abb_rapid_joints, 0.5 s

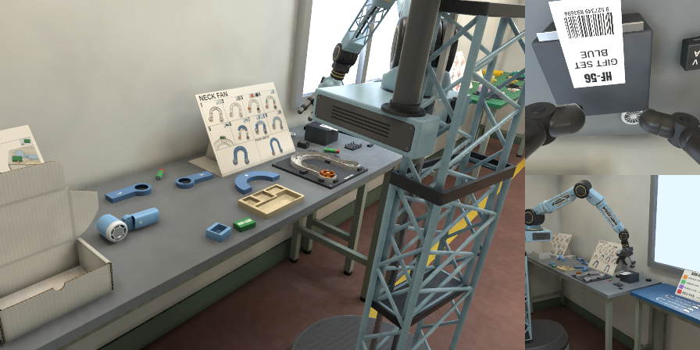R joints 48 60 21 88 -14 27 -124, 742 -388 124, 23 8 -97, -14 99 5, 47, tips 0 -36 157, 30 125 157, 0 34 160, -30 125 157. Torso joints 677. Base. Camera -572 961 626, 72 -57 -40, -59 -80 7
MoveAbsJ [47.6,59.8,20.9,87.9,-13.5,26.7,-124.2], vmax, fine, tool0;
g_MoveTo 46.5;
Set_thumb [0.0,-36.0,157.4];
Set_index [30.3,124.7,156.8];
Set_middle [0.0,33.8,159.8];
Set_ring [-30.3,125.2,156.5];
Set_torso [676.6];
Set_base [0.0,0.0,0.0];

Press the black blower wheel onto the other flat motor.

MoveAbsJ [49.3,71.0,27.4,63.6,-14.8,40.2,-134.8], vmax, fine, tool0;
g_MoveTo 46.8;
Set_thumb [0.0,-36.3,157.5];
Set_index [30.3,124.7,156.9];
Set_middle [0.0,34.1,159.9];
Set_ring [-30.3,125.2,156.2];
